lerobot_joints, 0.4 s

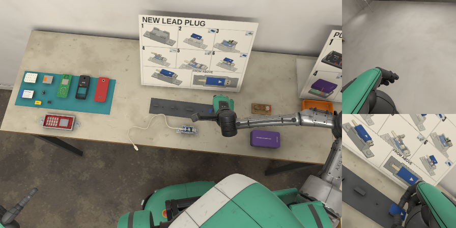R joints 116 42 -119 127 53 -76 107, 459 -112 53, 1 1 -100, 97 -25 0, 6, tips 18 32 107, 18 60 108, 7 44 64, -10 42 58, -22 41 52. L joints -39 12 74 121 143 -38 -6, 263 547 249, 88 -48 6, -43 -83 -35, 96, tips 15 12 123, 21 -106 124, 4 -106 125, -13 -107 122, -28 -104 102. Torso joints 238. Camera 166 113 1012, 30 -5 -95, -14 -99 1
{"right_j1.pos": 115.7, "right_j2.pos": 42.3, "right_j3.pos": -118.9, "right_j4.pos": 126.5, "right_j5.pos": 52.8, "right_j6.pos": -76.0, "right_j7.pos": 107.0, "right_grip.pos": 6, "right_thumb_x.pos": 18.1, "right_thumb_y.pos": 31.7, "right_thumb_z.pos": 106.9, "right_index_x.pos": 18.0, "right_index_y.pos": 60.2, "right_index_z.pos": 108.3, "right_middle_x.pos": 6.7, "right_middle_y.pos": 44.4, "right_middle_z.pos": 64.2, "right_ring_x.pos": -10.4, "right_ring_y.pos": 41.6, "right_ring_z.pos": 57.6, "right_little_x.pos": -21.5, "right_little_y.pos": 40.8, "right_little_z.pos": 52.3, "left_j1.pos": -39.1, "left_j2.pos": 11.9, "left_j3.pos": 74.1, "left_j4.pos": 121.2, "left_j5.pos": 143.5, "left_j6.pos": -38.2, "left_j7.pos": -6.0, "left_grip.pos": 100, "left_thumb_x.pos": 15.0, "left_thumb_y.pos": 12.0, "left_thumb_z.pos": 123.1, "left_index_x.pos": 21.1, "left_index_y.pos": -105.6, "left_index_z.pos": 124.2, "left_middle_x.pos": 4.0, "left_middle_y.pos": -106.2, "left_middle_z.pos": 125.3, "left_ring_x.pos": -12.6, "left_ring_y.pos": -106.9, "left_ring_z.pos": 121.5, "left_little_x.pos": -28.1, "left_little_y.pos": -104.4, "left_little_z.pos": 102.2, "t1.pos": 238.1}

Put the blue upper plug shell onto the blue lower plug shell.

{"right_j1.pos": 113.0, "right_j2.pos": 26.0, "right_j3.pos": -113.0, "right_j4.pos": 125.0, "right_j5.pos": 57.9, "right_j6.pos": -84.5, "right_j7.pos": 118.2, "right_grip.pos": 0, "right_thumb_x.pos": 18.1, "right_thumb_y.pos": 35.1, "right_thumb_z.pos": 105.3, "right_index_x.pos": 19.2, "right_index_y.pos": 55.8, "right_index_z.pos": 105.8, "right_middle_x.pos": 6.7, "right_middle_y.pos": 44.4, "right_middle_z.pos": 64.2, "right_ring_x.pos": -10.6, "right_ring_y.pos": 41.9, "right_ring_z.pos": 57.3, "right_little_x.pos": -21.1, "right_little_y.pos": 40.8, "right_little_z.pos": 52.3, "left_j1.pos": -39.2, "left_j2.pos": 11.9, "left_j3.pos": 74.1, "left_j4.pos": 121.3, "left_j5.pos": 143.5, "left_j6.pos": -38.1, "left_j7.pos": -5.9, "left_grip.pos": 100, "left_thumb_x.pos": 15.0, "left_thumb_y.pos": 12.0, "left_thumb_z.pos": 123.1, "left_index_x.pos": 21.1, "left_index_y.pos": -105.6, "left_index_z.pos": 124.2, "left_middle_x.pos": 4.0, "left_middle_y.pos": -106.2, "left_middle_z.pos": 125.3, "left_ring_x.pos": -12.6, "left_ring_y.pos": -106.9, "left_ring_z.pos": 121.5, "left_little_x.pos": -28.1, "left_little_y.pos": -104.4, "left_little_z.pos": 102.2, "t1.pos": 237.0}
